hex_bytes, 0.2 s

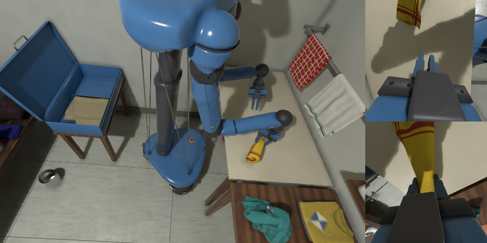R 523 838 491, 0 100 0, 87 0 -50, 38. L 525 806 713, 13 91 -40, -92 26 30, 14. Base. Camera 1215, 8 81 58, 99 -10 0

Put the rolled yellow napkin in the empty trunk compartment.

800800800800800800A3B800800800800800800DAB7DD7EA7A8
